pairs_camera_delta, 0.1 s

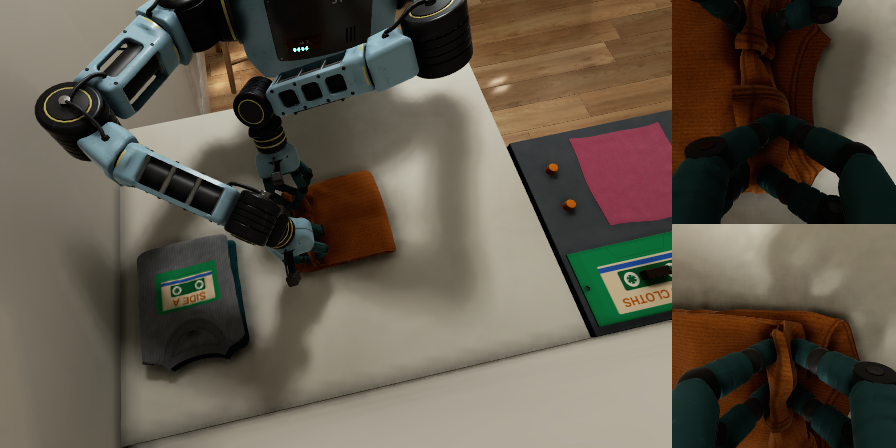R -50 51 751, 33 27 90, -92 31 25, 3, tips 18 -9 131, 19 10 130, -19 8 130, -19 -11 132. L -96 -53 784, 17 71 69, -97 23 1, 0, tips 18 2 131, 19 -7 133, -19 -26 130, -19 -11 123. Base. Camera 754, -4 -35 -93

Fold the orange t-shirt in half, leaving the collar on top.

R: position x=+0 y=+0 z=+0 rotation rx=-0.6 ry=-0.5 rz=+0.2 grip=-3 thumb thumb_x=+1 thumb_y=+21 thumb_z=-14 index index_x=+0 index_y=-32 index_z=-22 middle middle_x=+0 middle_y=-30 middle_z=-22 ring ring_x=+0 ring_y=+34 ring_z=-26 | L: position x=+0 y=+0 z=+0 rotation rx=+0.0 ry=-0.2 rz=+0.1 thumb thumb_x=+0 thumb_y=-22 thumb_z=-15 index index_x=+0 index_y=+35 index_z=-28 middle middle_x=+0 middle_y=+30 middle_z=-12 ring ring_x=+0 ring_y=-14 ring_z=-14 | base forward=+0 left=+0 turn_left=+0.0
